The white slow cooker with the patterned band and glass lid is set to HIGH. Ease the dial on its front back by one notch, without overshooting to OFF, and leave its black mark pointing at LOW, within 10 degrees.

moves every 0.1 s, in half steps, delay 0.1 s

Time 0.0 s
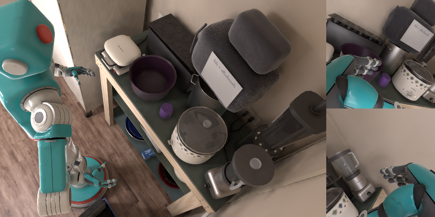C560 R494722299582508556557489418063t510492581i514569582m503570583r492570580l481569568e462680270 L457724399576507436435501424063t510508581i514431582m503430583r492430580l481431568e376698394

hold
R500502500 L500502500
R500510500e490510499 L500510500e499508508
R498522500e484522498 L498522500e499518512
R498532502e484532498 L498532502e499528512
R498540502e484540500 L498540502e501534510
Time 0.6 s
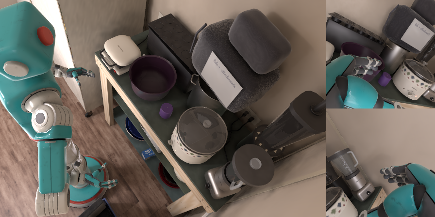C560 R494726299582508556557489418063t510492581i514569582m503570583r492570580l481569568e459684270 L457727399576507436435501424063t510508581i514431582m503430583r492430580l481431568e376701396

R500548500e482546502 L500550500e505540511
R500550500e482548502 L500552500e505542509
R500546500e486544500 L500546500e501540506
R498542500e490542501 L498540500e499538506
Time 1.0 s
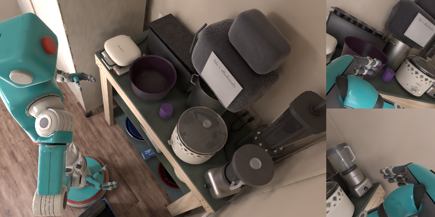C560 R494736299582508556557489418063t510492581i514569582m503570583r492570580l481569568e456694270 L457737400576507436435501424063t510508581i514431582m503430583r492430580l481431568e376710398

R498540500e490540501 L498540500e499538506
R500542500e490542501 L500542502e502540504
R500540502e492540501 L500540502e502540504
R498540502e492540501 L500540500e501538506
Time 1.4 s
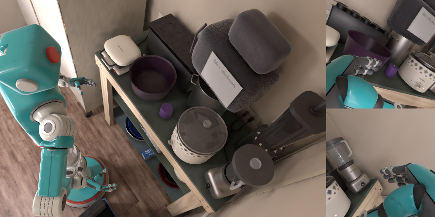C560 R494746299582508556557489418063t510492581i514569582m503570583r492570580l481569568e454703270 L457747400576507436435501424063t510508581i514431582m503430583r492430580l481431568e377718399

R498540500e492540501 L500540500e501538506
R500538500e492538499 L500538500e500538504
R500538500e492540501 L498540500e500538504
R500540500e490540501 L498542500e502538504
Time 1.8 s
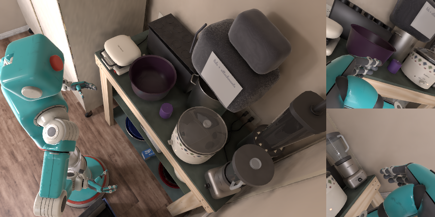C560 R494754299582508556557489418063t510492581i514569582m503570583r492570580l481569568e452712270 L457756400576507436435501424063t510508581i514431582m503430583r492430580l481431568e377727400

R500538500e490538501 L500538500e500538504
R500540500e490540501 L500540500e501538506
R498540500e490540503 L500540500e501538506
R498540500e490540503 L500540500e502538504
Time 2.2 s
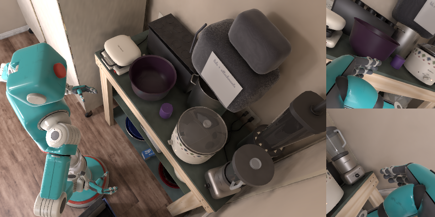C560 R494762299582508556557489418063t510492581i514569582m503570583r492570580l481569568e450720271 L457764400576507436435501424063t510508581i514431582m503430583r492430580l481431568e377735401

R500540500e488540503 L500540500e502538504
R500540500e485540504 L498540500e501538506
R500538500e486538502 L498536500e499536508
R498532500e484534500 L500530500e497534508
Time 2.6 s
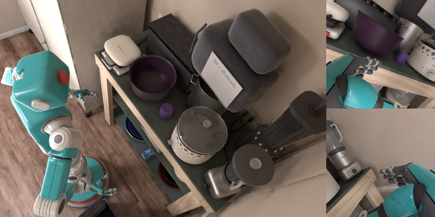C560 R494771299582508556557489418063t510492581i514569582m503570583r492570580l481569568e447729271 L457772400576507436435501424063t510508581i514431582m503430583r492430580l481431568e377743402

R500520500e484524500 L500522500e497526508
R500508500e484512502 Le499510508
Re490504503
hold
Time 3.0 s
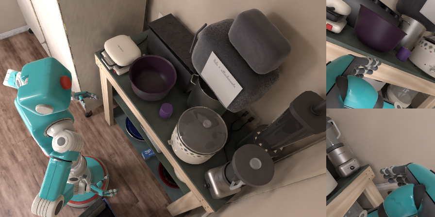C560 R494774299582508556557489418063t510492581i514569582m503570583r492570580l481569568e444732271 L457776400576507436435501424063t510508581i514431582m503430583r492430580l481431568e377746404

hold
R511502511508502503500t500509501i500491501m500491500r500491500l500493504
R523502523517506508500t500512501i500488501m500488500r500488500l500491504
R538500539525508513500t500512500i500488500m500488500r500489500l500490503
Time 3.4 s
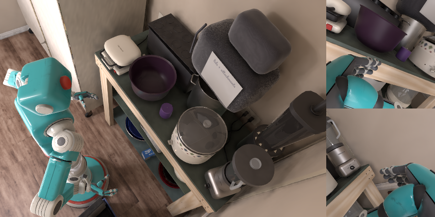C560 R496775301583507555556493417056t510497582i514564583m503565583r492565580l481565570e444733272 L457776399576507436435501424063t510508581i514431582m503430583r492430580l481431568e377746404

R548502550530510516500t500510500i500491500m500488500r500489500l500491501
R556502557532510516500t500510500i500490500m500489500r500489500l500493501
R557502559532510516500t501512498i500494499m500496499r500493500l500494500
R559500563532510516500t500504500i500496500m500497500r500496500l500495500
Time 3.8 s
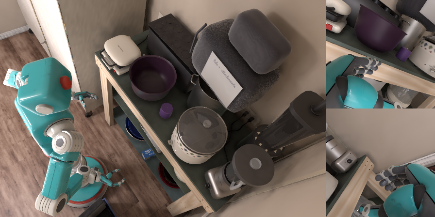C560 R507775311586505550549518415029t510511582i514550583m503550583r492550580l481553572e447742277 L457776400576507436435501424063t510508581i514431582m503430583r492430580l481431568e377746404

R561500566532510516500t501512497i500492498m500496499e535554542
R563500566532510516500t502524491i500485496m500491498
R565500564532510516500t500497500i500501500m500499500
R563500562532510516500m500503501
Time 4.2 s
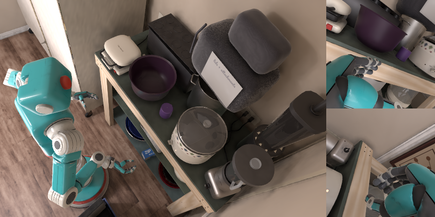C560 R520775326589504545538544419001t511530578i514538580m503544581r492548580l481549572e455754288 L457776400576507436435501424063t510508581i514431582m503430583r492430580l481431568e377746404

R561502560532510516500t499485504
R560502558532510516500
R558500553532510516500
R555500545532510516500
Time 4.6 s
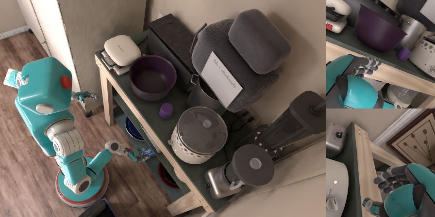C560 R534776339592505539526566430023t510514582i514547583m503548583r492548580l481549572e465760302 L457776400576507436435501424063t510508581i514431582m503430583r492430580l481431568e377746403

R552500538530510516500
R543500529529510514500
R532502520525508511500
R523502511517506508500
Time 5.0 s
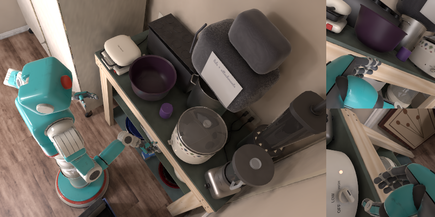C560 R544776347594507533513582444023t510514582i514547583m503548583r492548580l481549572e472761312 L457776400576507436435501424063t510508581i514431582m503430583r492430580l481431568e376746403

R515500506513504506500
hold
hold
hold
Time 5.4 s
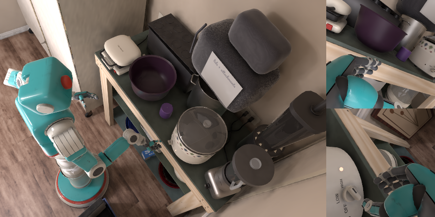C560 R547776348594508532509587451023t510514582i514547583m503548583r492548580l481549572e473761314 L457776400576507436435501424063t510508581i514431582m503430583r492430580l481431568e376746403

hold
hold
R498498496
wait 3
R512502501
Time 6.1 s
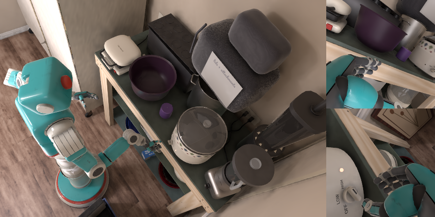C560 R547776348594508532509587451023t510514582i514547583m503548583r492548580l481549572e473761313 L457776400576507436435501424063t510508581i514431582m503430583r492430580l481431568e376746403

R527502507500500502500
R535502510
R535502510
R527502507
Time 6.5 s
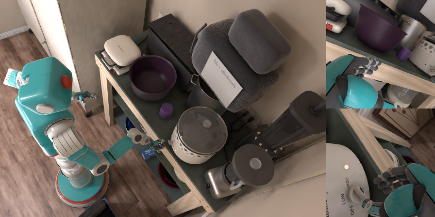C560 R554777351594509532508586450023t510514582i514547583m503548583r492548580l481549572e479759318 L457776400576507436435501424063t510508581i514431582m503430583r492430580l481431568e376746403

R522500505
R514500504
R510500501
hold
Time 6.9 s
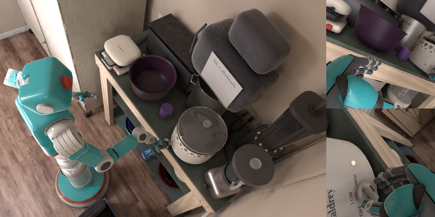C560 R557777352594509532508586451023t510514582i514547583m503548583r492548580l481549572e481758320 L457776400576507436435501424063t510508581i514431582m503430583r492430580l481431568e376746403

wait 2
Rt500505500i500496500m500495500r500495500l500494500
hold
Ri500496500m500495500r500494500l501495500
Rt500504500i500496500m500495500r500494500l501495500
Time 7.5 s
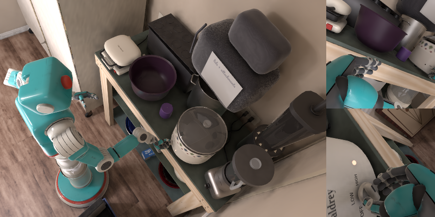C560 R558777352594509532508586450016t510518582i514544583m503544583r492544581l481544572e481758320 L457776400576507436435501424063t510508581i514431582m503430583r492430580l481431568e376746403

Ri500496500m500495500r500496500
Rt500503500i500496500
Ri500499500m500499500
Rt500508498i500496499m500498499
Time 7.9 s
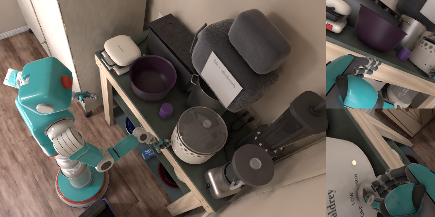C560 R558777352594509532508586450005t510523582i514538582m503539583r492539581l482540572e481758320 L457776400576507436435501424063t510508581i514431582m503430583r492430580l481431568e376746403

Rt501513495i500493497m500496498
Rt501513495r500495500l500495500
R498498498496500500500m500496499r500494500
R498498498488500499500i499494498
R498498498478500495500m501496498r501497499
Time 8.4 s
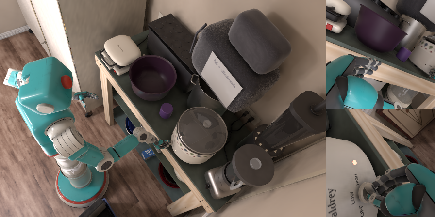C560 R558777352594510531509584447004t510524581i514538582m502538583r491535581l482535572e482758320 L457776400576507436435501424063t510508581i514431582m503430583r492430580l481431568e376746403

R498498500470500494500r501497499
R498498498466500494500i500493497e511494507
R498498498466500494500
R498498498466500494500
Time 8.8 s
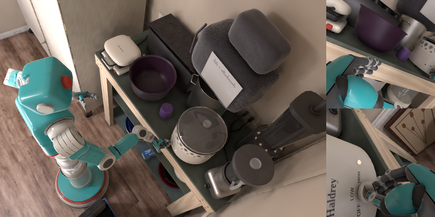C560 R558777352595513529512569429003t512524581i514539582m503537582r492534581l482535572e483757322 L457776400576507436435501424063t510508581i514431582m503430583r492430580l481431568e376746403

R498498498466500494500
R498496498464500494500
R498498498464500494500
R498498498466500494500
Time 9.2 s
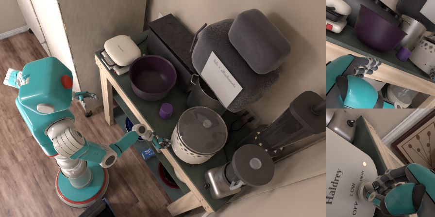C560 R558777352596515525515548414003t512524581i514538582m503537582r492534581l482535572e484756325 L457776400576507436435501424063t510508581i514431582m503430583r492430580l481431568e376746403

R498498500466500494500
R498498500466500494500t498511495m499498499r500499499
R498498500466500496500
R498498498464500496500
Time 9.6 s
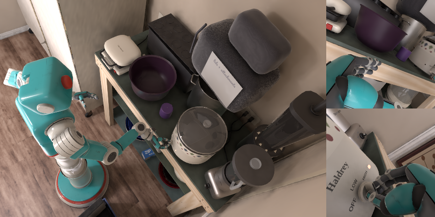C560 R558777352596517521517524404003t511524581i514539582m502537582r492534581l482535572e485755328 L457776400576507436435501424063t510508581i514431582m503430583r492430580l481431568e376746403

R498498498464500494500
R498498500468500494500
R498498500472500495500
R498498498476500495500
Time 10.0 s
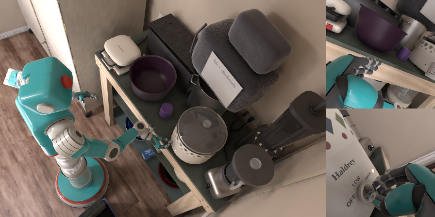C560 R558777352597518517517500401003t511525581i514539582m502538582r492535581l482535572e487754331 L457776400576507436435501424063t510508581i514431582m503430583r492430580l481431568e376746403

R496498498480500498500
R498498498486500498500
R498498498
hold
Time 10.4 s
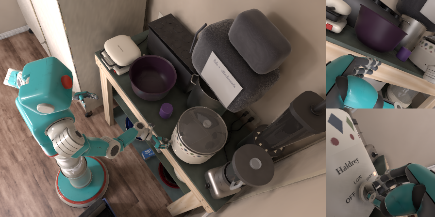C560 R558777352597517515517489402003t510524581i514538582m502538582r492535581l482535572e487753332 L457776400576507436435501424063t510508581i514431582m503430583r492430580l481431568e376746403

Rt499510496m501497499r500497498
Rt499508497i499494498
R496498498t499504499i500497499m500499500r500499500
R492498497t500501500i501500500m499500500r500501501
R486498496t500498500i500502500m499502500r500503501l500502500
R476498495t500496500i500504500m500504500r501505500l500505500
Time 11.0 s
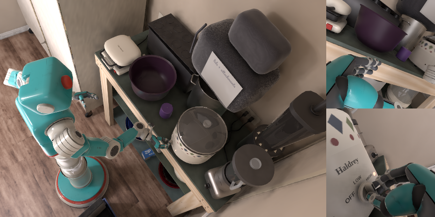C560 R557777352597518515517490402006t510523581i515540582m502539583r491535581l482535572e486754331 L457776400576507436435501424063t510508581i514431582m503430583r492430580l481431568e376746403

R461496491t500489500i500511500m500511500r500515500l500515500e483516470
R445494489t500481501i500518501m500517501r500524499l499522500e476520461
R435492488m500516500r500519499l499519499
R433488486t500490500i499509500l500511499
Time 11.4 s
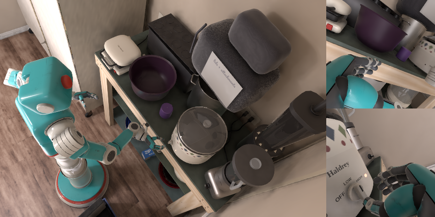C560 R546776350597518515517490402039t510507582i515557583m502555583r491557581l481557572e481758323 L457776400576507436435501424063t510508581i514431582m503430583r492430580l481431568e376746403

R437486486t500496500
R447486490t500498500m501502500
R464490494
hold
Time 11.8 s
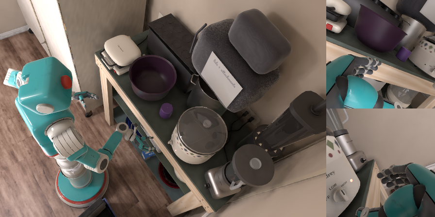C560 R535773348597518515517490402047t510502582i514560583m503560583r492560580l481561571e475761317 L457776400576507436435501424063t510508581i514431582m503430583r492430580l481431568e376746403

R496498498
hold
hold
hold
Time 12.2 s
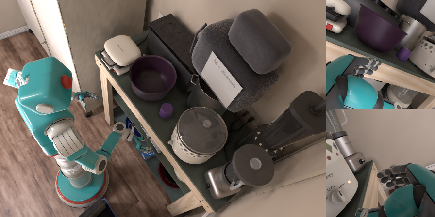C560 R535773348597518515517490402047t510502582i514560583m503560583r492560580l481561571e474761317 L457776400576507436435501424063t510508581i514431582m503430583r492430580l481431568e377746403

hold
hold
hold
hold
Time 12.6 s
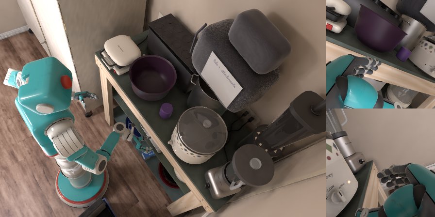C560 R535773348597518515517490402047t510502582i514560583m503560583r492560580l481561571e474761317 L457776400576507436435501424063t510508581i514431582m503430583r492430580l481431568e376746403

hold
hold
hold
hold
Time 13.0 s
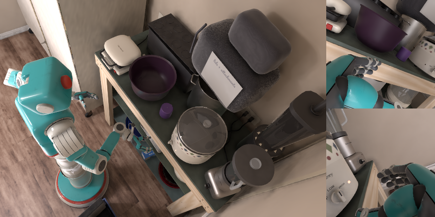C560 R535773348597518515517490402047t510502582i514560583m503560583r492560580l481561571e474761317 L457776400576507436435501424063t510508581i514431582m503430583r492430580l481431568e376746403

done
